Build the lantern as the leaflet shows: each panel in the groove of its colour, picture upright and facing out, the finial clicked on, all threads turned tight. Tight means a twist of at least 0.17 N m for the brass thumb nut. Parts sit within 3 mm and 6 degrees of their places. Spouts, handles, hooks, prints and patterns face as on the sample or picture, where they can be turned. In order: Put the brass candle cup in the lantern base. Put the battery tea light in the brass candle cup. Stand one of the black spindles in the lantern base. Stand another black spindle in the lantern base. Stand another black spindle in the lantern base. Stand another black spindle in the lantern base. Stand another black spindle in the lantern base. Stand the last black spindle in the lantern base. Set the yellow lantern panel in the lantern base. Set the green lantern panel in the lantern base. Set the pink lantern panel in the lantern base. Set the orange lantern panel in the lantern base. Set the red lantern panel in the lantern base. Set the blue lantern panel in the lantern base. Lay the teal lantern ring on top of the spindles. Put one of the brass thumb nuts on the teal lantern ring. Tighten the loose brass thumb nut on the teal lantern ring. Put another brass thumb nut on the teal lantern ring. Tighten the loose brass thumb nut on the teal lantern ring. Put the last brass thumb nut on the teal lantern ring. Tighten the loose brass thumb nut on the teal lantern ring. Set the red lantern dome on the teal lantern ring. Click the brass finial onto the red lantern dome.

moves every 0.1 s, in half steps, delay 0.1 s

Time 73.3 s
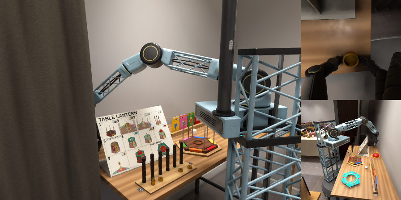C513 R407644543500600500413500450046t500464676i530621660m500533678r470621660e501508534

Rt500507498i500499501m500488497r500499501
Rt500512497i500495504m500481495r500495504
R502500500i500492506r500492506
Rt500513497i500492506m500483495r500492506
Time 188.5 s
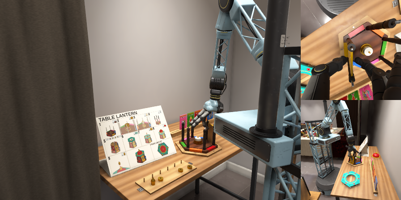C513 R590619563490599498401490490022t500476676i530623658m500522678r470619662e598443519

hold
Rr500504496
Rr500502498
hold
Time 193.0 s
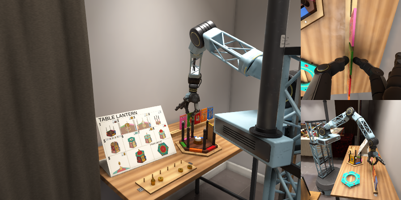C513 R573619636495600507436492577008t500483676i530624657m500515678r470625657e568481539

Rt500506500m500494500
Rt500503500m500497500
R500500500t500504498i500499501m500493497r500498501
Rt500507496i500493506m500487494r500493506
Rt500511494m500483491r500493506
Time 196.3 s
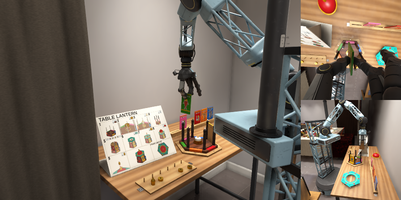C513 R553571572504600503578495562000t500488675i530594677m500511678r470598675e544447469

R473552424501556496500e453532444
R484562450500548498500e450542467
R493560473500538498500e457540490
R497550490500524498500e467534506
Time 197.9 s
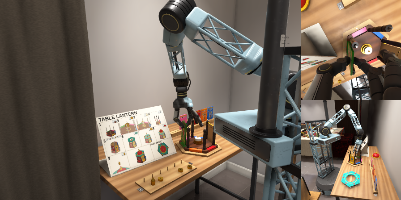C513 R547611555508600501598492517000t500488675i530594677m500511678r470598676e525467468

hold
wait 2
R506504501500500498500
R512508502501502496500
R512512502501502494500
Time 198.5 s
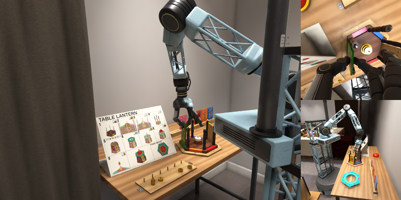C513 R547612555508600501598491517000t500488675i530594677m500511678r470598676e525468468

R510512501
R506508501501500496500
hold
hold
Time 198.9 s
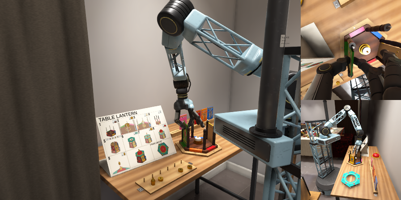C513 R550614555512599501598488516000t500488675i530594677m500511678r470598676e523470468

hold
hold
R498500498
R498502498
R498506498
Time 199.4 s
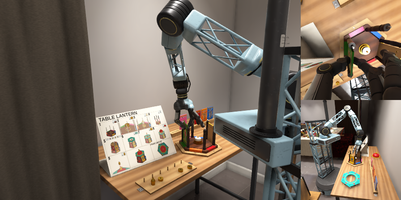C513 R549614555512599502598488516000t500488675i530594677m500511678r470598676e523470468

R500508500
R500508500
R500500500
Rt500509497m500482492
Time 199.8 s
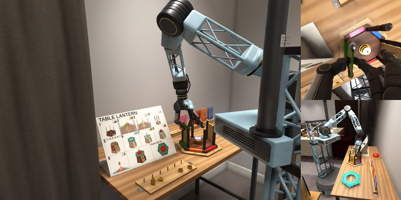C513 R549615555512599502598488516000t500488675i530594677m500511678r470598676e522471468

hold
R502500500
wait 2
R498496500
R494492499
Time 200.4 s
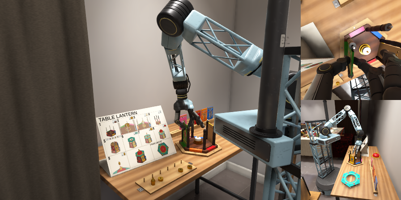C513 R549615555512599502598488516000t500488676i530594677m500511678r470598676e522471468

R488490498
R486492496
R490496499
hold
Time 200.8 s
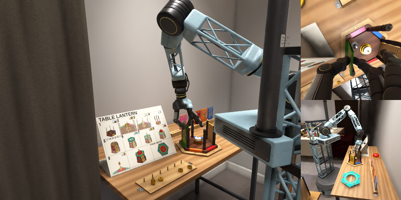C513 R547613555512599502598488516000t500488676i530594677m500511678r470598676e522470466

hold
hold
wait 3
R508500501500500502500
R514502502
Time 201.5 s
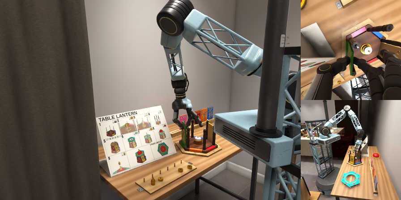C513 R547613555512599502598488516000t500488676i530594677m500511678r470598676e522470466

R516504502499498504500
R512504502
hold
R504500501
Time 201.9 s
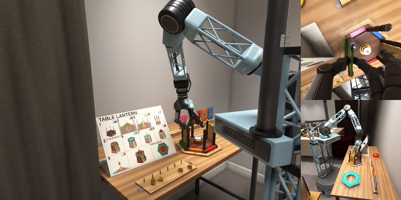C513 R549614555510599501598490517000t500488676i530594677m500511678r470598676e524469469

hold
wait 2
R502502500
R502504500
R502506500
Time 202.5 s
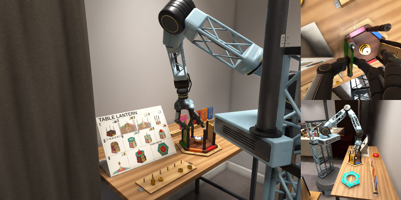C513 R550614555510599501598490517000t500488676i530594677m500511678r470598676e524469469

R500508500
R500508500
R500498498
R500498498
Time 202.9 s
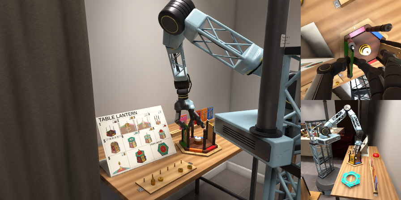C513 R550615555510599501598490517000t500488676i530594677m500511678r470598676e524469470

hold
hold
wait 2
R498494500
R494490499
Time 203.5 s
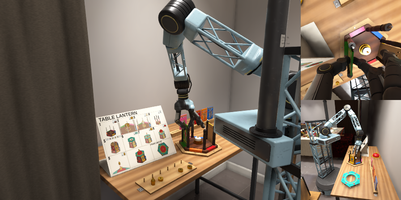C513 R550614555510599501598490517000t500488676i530594677m500511678r470598676e524469470

R488488498
R486492498
R490496499
hold
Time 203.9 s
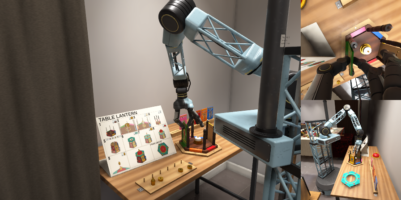C513 R548613555510599501598490517000t500488676i530594677m500511678r470598676e524468468

hold
hold
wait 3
R508504501500502500500
R516508502
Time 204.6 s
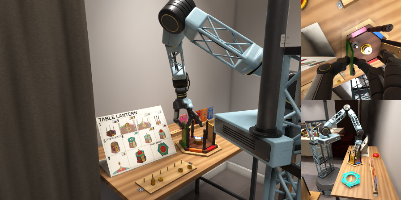C513 R547613555510599501598490517000t500488676i530594677m500511678r470598676e524468468

hold
R508502503
hold
hold
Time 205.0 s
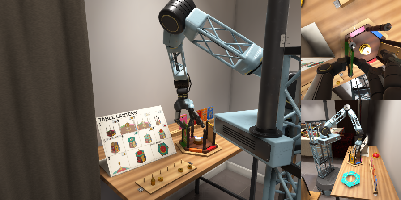C513 R549614555510599501598490516000t500488676i530594677m500511678r470598676e524468469

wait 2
R500502500
R500504500
R500506500
R500506500
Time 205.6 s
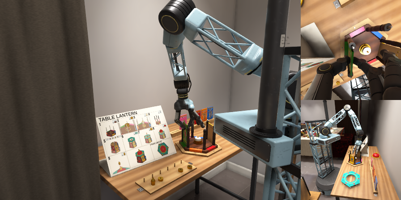C513 R549614555510599501598490516000t500488676i530594677m500511678r470598676e524469470

R500508500
R500506500
hold
hold
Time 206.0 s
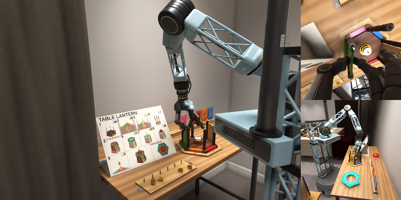C513 R549616555510599501598490516000t500488676i530594677m500511678r470598676e524469470

R500504500500496502500t500509496m500485493
R500506500500492502500t500507497m500488495
R502508500500490500500t500505498m500490496
R502508498500492500500t500504499i500502498m500492497r500501499
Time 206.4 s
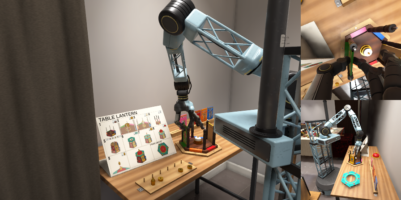C513 R549617555509600501598490520000t500488676i530594677m500511678r470598676e525469471

R500508498500494500500i500506497m500493497r500503498
R500506500t500503499i500509495m500494498r500506496
R500504500i500511494m500495498r500508495
Rt500503499i500510494r500509495
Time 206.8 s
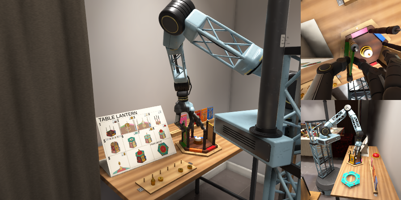C513 R549618555510600502597490523001t500487676i530601673m500511678r470601673e525469472

R502504500i500509495r500509495
Rt500502499i500508495m500495498r500508495
Ri500506496r500505496
Ri500505497m500496498r500504497
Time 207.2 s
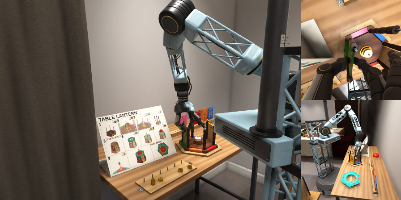C513 R550618555510600502597490523001t500487676i530611667m500511678r470612667e525469472

Ri500504498r500504497
Rt500501499i500501500m500498499r500501500
Rt500500501i500497502m500499500r500498502
Rt500499500i500499500m500500501r500497502
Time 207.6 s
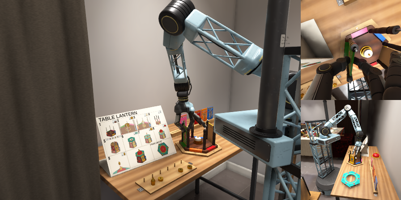C513 R549618555510600502597490523002t500487676i530616665m500512678r470616664e525469473

Rt500499500i500500499m500501500
R500500500t500499500i500499500m500501500
Rt500498500
Rt500494500i500499501m500505500r500501499
Rt500492499i500505496m500508499r500506495
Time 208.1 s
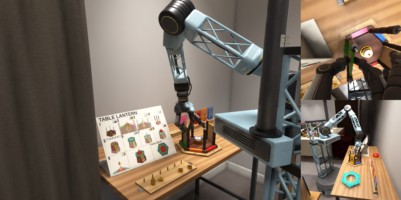C513 R549618555510600502597490523004t500485677i530613666m500513679r470612667e525469473

Rt500492499i500509494r500509493
Ri500509493r500509493
Ri500507495r500507495
Rr500504497
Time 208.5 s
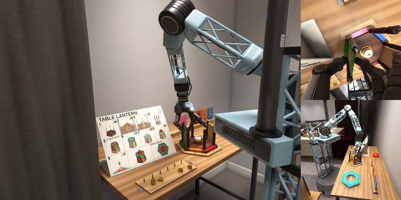C513 R549618555510600502597490523019t500478676i530622660m500520678r470620661e525469473

Ri500505496r500502498
hold
Ri500502498r500503497
Rr500503497
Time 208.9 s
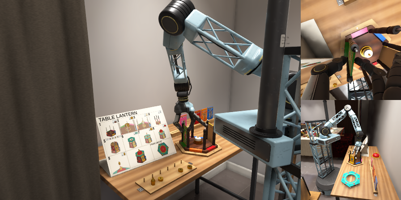C513 R549618555510600502597490523021t500476676i530624658m500521678r470621660e525469473

Rr500503497
Rr500503497
R500496500r500503497
R500482500r500503497e500496488
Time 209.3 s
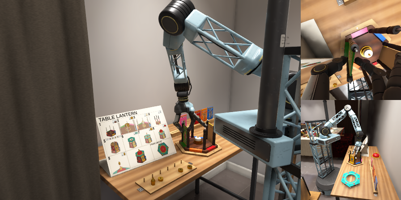C513 R549618555510600502597490523021t500476676i530624657m500521678r470619662e525469473

R500466500
R500454500r500506495
R502452500500502500500t500501500m500499500r500507494
R502452502498510500500i500498501m500498500r500505495
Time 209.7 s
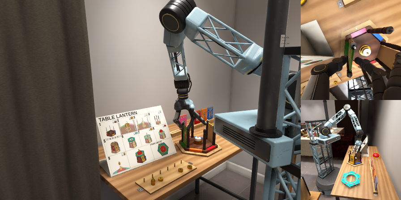C513 R549613555509600502597490523021t500476676i530624657m500521678r470618663e526467469

R503450508500520500500i500500499m500499500r500503497
R502444529500532502500t500501500i500499501m500499500r500501499
R506444551500544502500i500502499m500501500r500502498e494512513
R511460586500554502500r500501499e484538546
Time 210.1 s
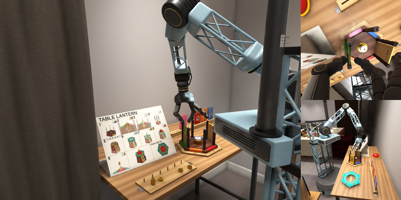C513 R550602557509600501599491511019t500477676i530623657m500520678r470624658e528463466

R514484609500556500500e482558578
R517506621500552500500e485568599
R516518623500548502500e492572608
R517524621500546502500e500574609
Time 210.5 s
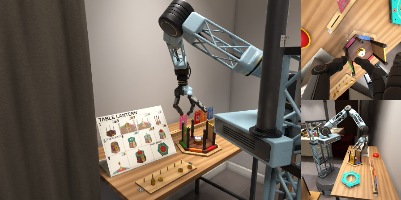C513 R552598576508600497596491474020t500478676i530625657m500521678r470625657e524473479

R517526621500546502500e508576608
R517526621502546500500
R515526619502546500500
R512524608502542500500
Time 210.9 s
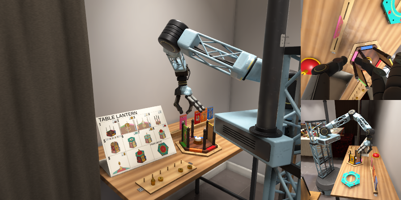C513 R555602601507600494583491445020t500478676i530625657m500521678r470625657e525488501

R512520596502536502500e532558581
R509514572502526502500e527546560
R506510549502518502500
R503506525
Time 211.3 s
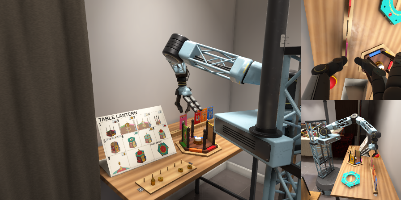C513 R557606620506600492566490425020t500478676i530625657m500521678r470625657e531501518

R501500508502504500500
hold
hold
hold
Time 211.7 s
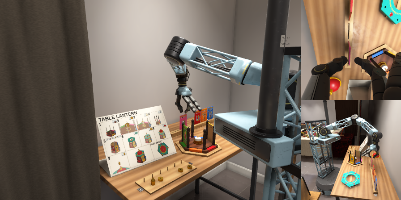C513 R557607623505600493563491422020t500478676i530625657m500521678r470625657e533502520

hold
hold
R498510500500498500500
R498522500500496500500
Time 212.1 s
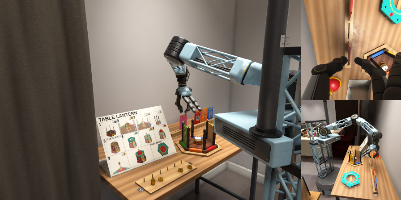C513 R557607623505600493563491423020t500478676i530625657m500521678r470625657e532502520

R498532500
R498534500
R500534498
R500534498t500501500m500499500
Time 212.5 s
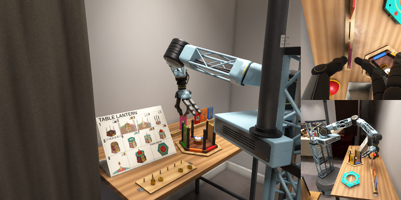C513 R557613623506600493564491424020t500478676i530625657m500521678r470625657e532505521

R500532500t500504500m500496500
R500528500e496520503
R500516500t500504500m500496500
Rt500504500m500496500
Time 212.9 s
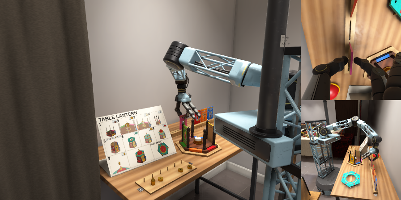C513 R557619623506600493564491424014t500481676i530625657m500518678r470625657e532508522

Rt500504500m500496500
Rt500504500m500496500
Rt500504500m500496500
Rt500504500m500496500
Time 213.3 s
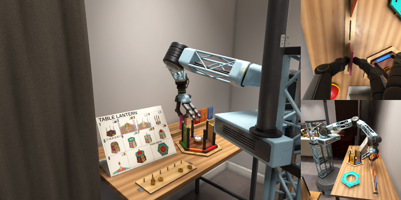C513 R557620623506600493564491424005t500485675i530625657m500513678r470625657e532509522

Rt500504500m500495500
Rt500501500m500497499
Rt500504498i500498502m500492496r500496504
Rt500508496i500493506m500486493r500493506
Rt500510495i500491508m500485493
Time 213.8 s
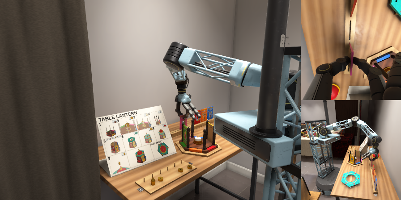C513 R557620623506600493564491424001t500487676i530624658m500511678r470624658e532509522

R502492500t500510496i500491507r500492506
R502476500i500492506m500485494r500492506
R500464500500498500500i500493505r500492506
R500462500500496500500i500497502r500492505
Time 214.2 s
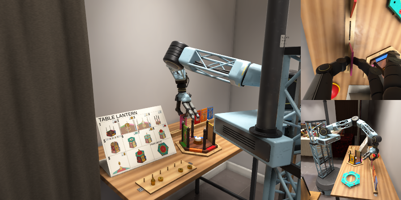C513 R557617623505600493564491424000t500487675i530610669m500510677r470614666e532508522

R500468498500488502500r500492505
R501472494499474504500i500501499r500492505
R500474486499458504500r500492505e500470486
R499472480499444504500r500493504e499462480
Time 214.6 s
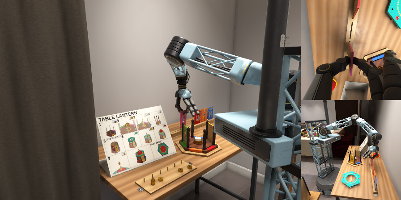C513 R557611622505600494573492432000t500487675i530605672m500510678r470604672e533502520

R497470473499436506500e501452474
R500470470499434506500
R500472466501434506500
R497472463501432504500i500505497r500498501
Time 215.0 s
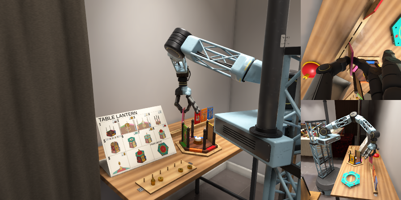C513 R557605617503600495595495470000t500487675i530603673m500510678r470599675e533493516

R497472463501432504500e510442469
R499472464499432504500e512446471
R499474462500434502500
R497474459502432502500
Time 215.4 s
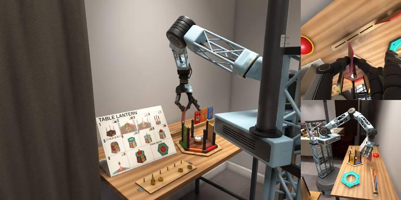C513 R556600609502600497599499517000t500487675i530607671m500510678r470598676e535481510

R497476459502432502500
R499474462502432502500e526442471
R499476462502434502500e526446471
R497474459502434502500e528444471
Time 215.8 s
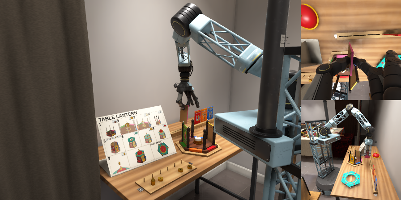C513 R555595601501600500580500560000t500487675i530608671m500510678r470597676e540469503

R497476459502432502500e532444472
R499476462502432500500e536446472
R499478460502432500500e538448473
R497476461502432500500e540448473
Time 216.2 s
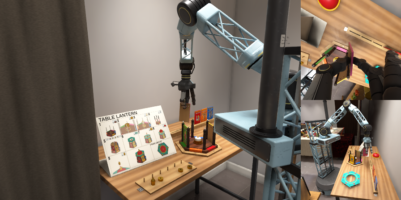C513 R555590594499600502544499590000t500487675i530608670m500510678r470597676e546458498

R497478461504432501500e542450475
R499482464504434501500e543454477
R501484464504434501500e543456479
R498486466502434500500e543460481
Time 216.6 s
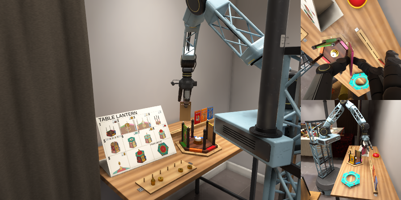C513 R554586586498600504498496600000t500487675i530608670m500510678r470597676e555447492

R498488469504434499500e542464485
R500494472504434499500e540470487
R499498478504440499500e535476494
R500506484504450499500e526484501
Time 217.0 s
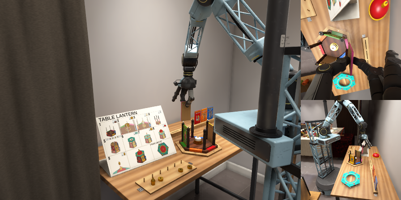C513 R554585580496600505454493588000t500487675i530608670m500510678r470597676e563440489

R499514492502466500500e513494508
R501526496500482500500
R500544498500494500500
R500564500
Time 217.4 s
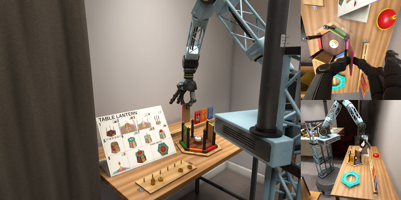C513 R554588578495600506436493576000t500487675i530608670m500510678r470597676e566439490

R502582500
R502590502
R502582500
R500562500e487532535
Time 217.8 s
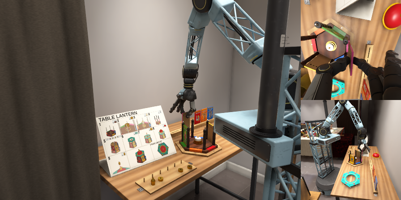C513 R554605578496600506436493576000t500487675i530608670m500510678r470597676e563445499

R500536498e491520519
R500516498
hold
hold
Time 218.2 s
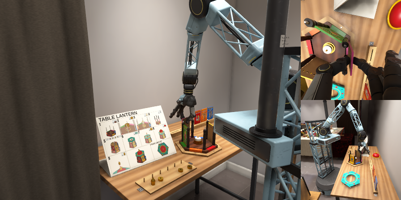C513 R554611578495600506436493576000t500487675i530608670m500510678r470597676e561450504

hold
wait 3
R507504493502500500500
R514510486504500502500
R516512482
